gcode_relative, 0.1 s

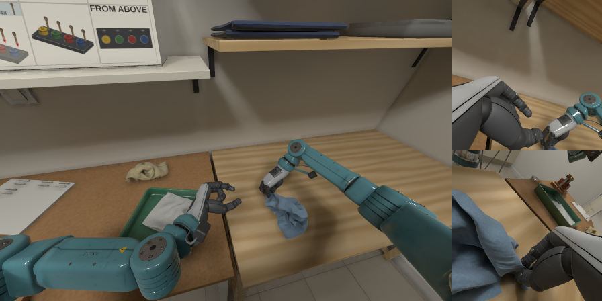R 520 -277 15, 0 0 -100, -16 99 0, 0, tips 15 40 124, 22 51 126, 2 47 124. L 418 -91 201, 18 -91 -38, -98 -17 -6, 13, tips 15 -27 124, 15 -67 126, 6 -44 75. Base. Head -12 38. Camera 178 -18 552, 77 -16 -62, -21 -98 0

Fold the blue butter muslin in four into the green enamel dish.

T2 G91 G1 X0.0 Y0.0 Z0.0 A0.0 B0.0 C0.0 S13.0
